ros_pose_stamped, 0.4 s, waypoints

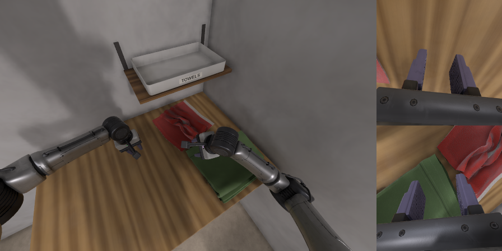R 495 -106 150, 41 35 -84, 89 5 45, 48. L 584 180 80, 3 -10 -99, -31 94 -10, 37. Base. Camera 233 -14 665, 59 -11 -80, -19 -98 0
right_pose: {position: {x: 0.4949, y: -0.1062, z: 0.1502}, orientation: {x: 0.632, y: 0.722, z: 0.277, w: 0.040}}
right_gripper: {position: 0.0484}
left_pose: {position: {x: 0.5840, y: 0.1799, z: 0.0795}, orientation: {x: -0.159, y: 0.986, z: -0.050, w: 0.008}}
left_gripper: {position: 0.0370}
base: {forward: 0.0000, left: 0.0000, turn_left: 0.000}

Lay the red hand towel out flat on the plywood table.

right_pose: {position: {x: 0.5117, y: -0.0394, z: 0.1255}, orientation: {x: 0.765, y: 0.619, z: 0.175, w: -0.037}}
left_pose: {position: {x: 0.5843, y: 0.1800, z: 0.0799}, orientation: {x: -0.159, y: 0.986, z: -0.051, w: 0.008}}
base: {forward: -0.0001, left: 0.0000, turn_left: 0.000}
